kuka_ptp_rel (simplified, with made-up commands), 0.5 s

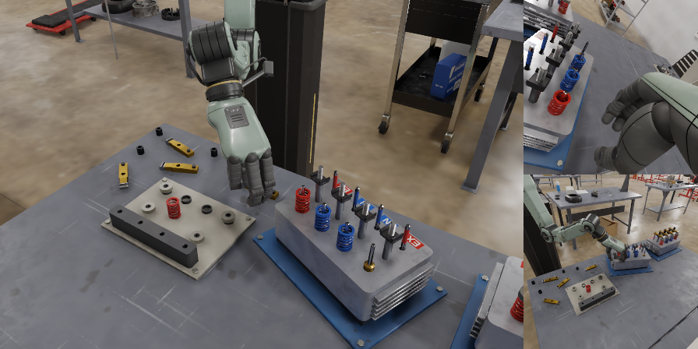R joints -25 18 103 16 -84 -22, 581 313 166, 2 4 -100, 64 77 4, 35, tips 19 29 148, 31 83 150, 8 83 150, -13 48 79. Torso joints 758. Base. Camera 1146 661 703, -69 -40 -61, -50 87 -1

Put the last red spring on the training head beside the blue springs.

PTP_REL {A1 12.92, A2 -6.49, A3 1.28, A4 7.37, A5 1.00, A6 -12.56}
GRIP(35.4)
